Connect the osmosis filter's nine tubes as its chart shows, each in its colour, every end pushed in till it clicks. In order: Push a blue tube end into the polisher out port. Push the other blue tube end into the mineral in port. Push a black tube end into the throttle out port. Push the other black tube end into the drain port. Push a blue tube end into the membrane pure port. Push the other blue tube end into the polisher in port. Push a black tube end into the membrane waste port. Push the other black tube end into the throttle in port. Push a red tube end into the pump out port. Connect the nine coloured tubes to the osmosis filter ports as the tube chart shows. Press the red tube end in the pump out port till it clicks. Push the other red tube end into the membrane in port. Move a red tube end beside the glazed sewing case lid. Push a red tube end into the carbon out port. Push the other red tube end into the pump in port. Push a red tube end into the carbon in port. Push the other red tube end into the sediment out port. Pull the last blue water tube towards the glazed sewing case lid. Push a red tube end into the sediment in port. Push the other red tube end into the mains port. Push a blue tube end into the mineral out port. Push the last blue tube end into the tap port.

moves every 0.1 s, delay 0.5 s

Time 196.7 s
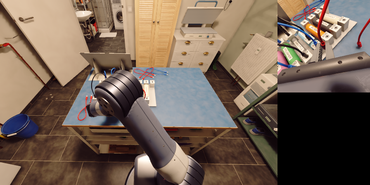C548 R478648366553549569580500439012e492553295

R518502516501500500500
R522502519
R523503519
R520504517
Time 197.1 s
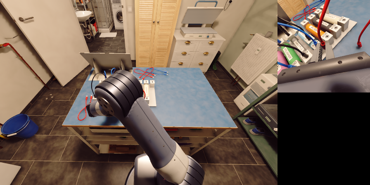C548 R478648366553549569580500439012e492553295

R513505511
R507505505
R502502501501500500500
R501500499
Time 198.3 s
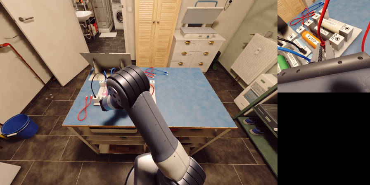C548 R490651377553548570579500439012e496554302

R501499499
hold
R501500499
R501503499
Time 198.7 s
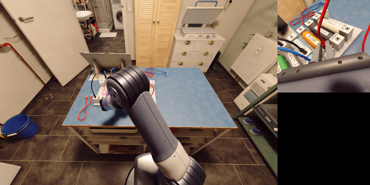C548 R490651378553548570579500439012e496554302

R502505499
R502505499
R501505499
R501507500
R501507500499500500500
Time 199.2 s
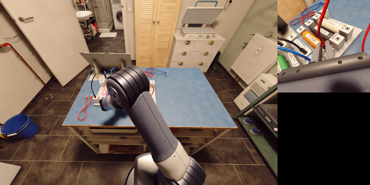C548 R490651377553548570579500439012e496554302

R501506500
R501508500
R501509500
R501511500
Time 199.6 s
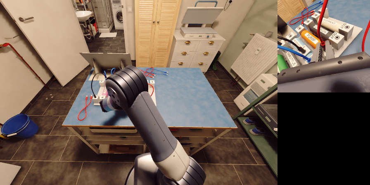C548 R490653377553548570579500439012e495556303

R501510500
R501512500
R501500501500500500500
R501500500498500501500
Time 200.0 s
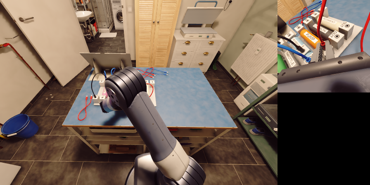C548 R490655377554547570579500439012e494557304

hold
hold
hold
hold
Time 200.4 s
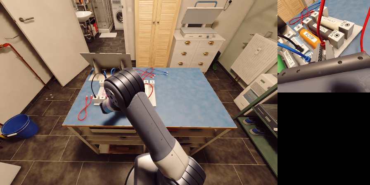C548 R490656378554546570579500439012e493558305

R501500500500499501513
R501500500499499501500
hold
hold
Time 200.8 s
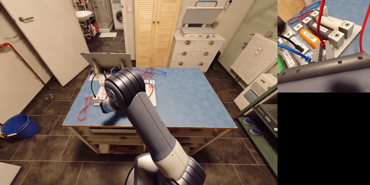C548 R490656377554547570579500439012e494558304

hold
R499498497
R496495493
R491491486
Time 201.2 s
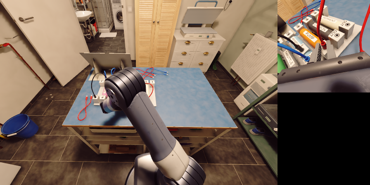C548 R490656377553548570580500439022e494557304

R486487479
R484486473
R484488469
R488491473
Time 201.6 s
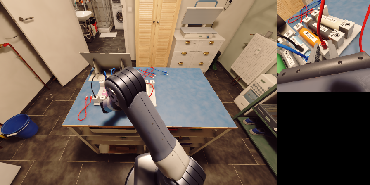C548 R490656377553548570580500439025e494557304

R493495480
R497499489
R500500495
R501500499
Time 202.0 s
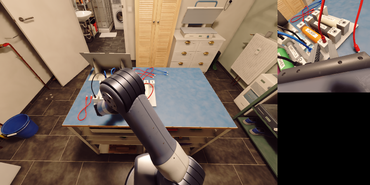C548 R484651369553548570580500440025e493554298

R501499500
hold
R499497498500499501500
R497493496500497502500
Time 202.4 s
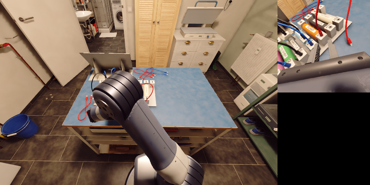C548 R480649360553548570580500440025e492552292

R493486491500493503500
R490479487500489504500
R489475483500486505500
R490473482500484506500
R495474482499482507500
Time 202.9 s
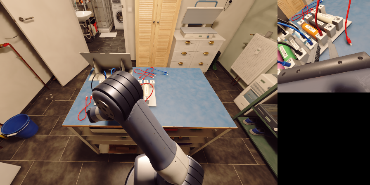C548 R480648359553548570580500440025e492551291

R502477483499482506500
R511484487497482505500
R520492491496482504500
R527500495494483504500
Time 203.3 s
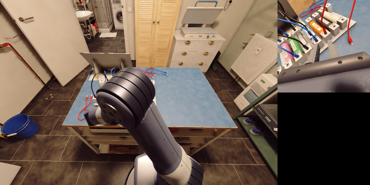C548 R476640354539551577588505453025e499544284

R531507497492483503500
R531513500491484502500
R530518501490485502500
R528521502488486502500
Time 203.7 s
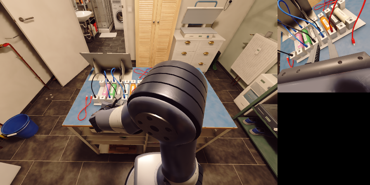C548 R476631347512555582597512478025e517533273

R526522503487487502500
R518516504490490502500
R511510502494493502500
R508508500495496501500
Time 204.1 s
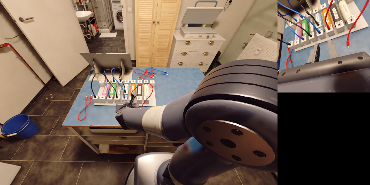C548 R488634346489564576599516501025e534529266

R508508500495497500500
R508507501495496500500
R508507501494496500500
R510510501492494502500
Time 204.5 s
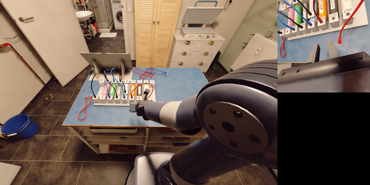C548 R498642347473575560596521517025e537529268

R514516502489491503500
R517519503487489504500
R517520503486488504500
R515520502486488505500
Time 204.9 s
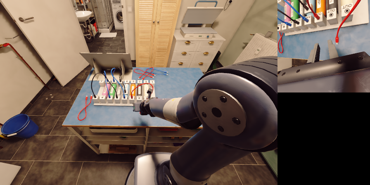C548 R501645347468579553595524522025e538530271

R512521503486488505500
R509521503487489504500
R506520503490490503500
R503516502493492503500
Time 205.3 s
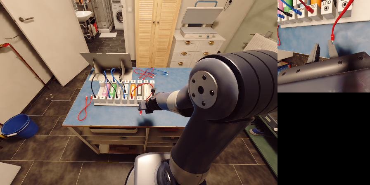C548 R507651348459584535590532529025e539531281

R501511502495495502500
R500506501
hold
R500500499500500500500
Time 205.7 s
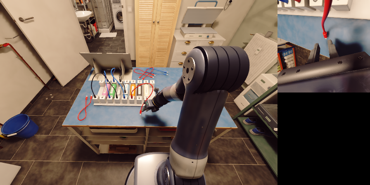C548 R512660349449586509582545536025e542538299

hold
hold
R497501501500500501500
R493503502499501502500
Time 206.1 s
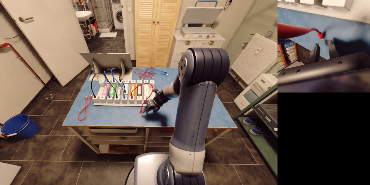C548 R512666350446584498577550539025e544543308

R489507505499501502500
R487509507
R489508507500501501500
R493506505
R496503503
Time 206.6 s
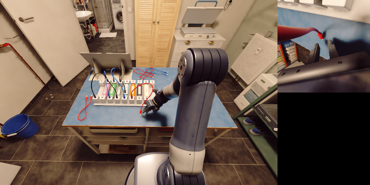C548 R512666350446584498577551539025e543544309

hold
R500500499
R501500499500500500475
hold
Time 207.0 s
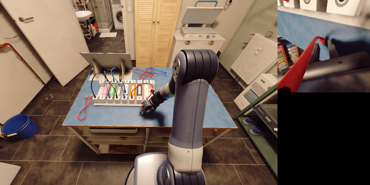C548 R507670353444583498576553537025e541547313

hold
hold
hold
hold
